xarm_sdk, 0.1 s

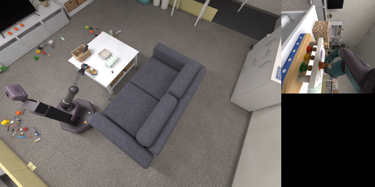R 689 -21 589, 73 -32 -60, 54 81 23, 13, tips 14 33 124, 23 59 125, 6 64 125, -10 43 55, -22 42 51. Base. Camera -170 -1025 2080, 39 7 -92, 25 -97 3
arm.set_servo_cartesian([689.4, -20.7, 589.2, 159.4, 50.2, 130.2])
arm.set_gripper_position(119)
arm.move_thumb(14.0, 33.1, 124.4)
arm.move_index(23.3, 59.0, 125.0)
arm.move_middle(5.6, 64.2, 124.7)
arm.move_ring(-10.0, 43.3, 55.5)
arm.move_little(-21.8, 41.6, 50.9)
base.move(0.0, 0.0, 0.0)

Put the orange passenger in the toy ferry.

arm.set_servo_cartesian([689.2, -20.9, 588.5, 159.5, 50.1, 130.2])
arm.set_gripper_position(158)
arm.move_thumb(14.0, 30.1, 124.4)
arm.move_index(23.3, 63.0, 125.0)
arm.move_middle(5.6, 67.2, 124.7)
arm.move_ring(-10.2, 43.6, 55.3)
arm.move_little(-21.4, 41.6, 50.9)
base.move(-0.2, 0.0, 0.0)
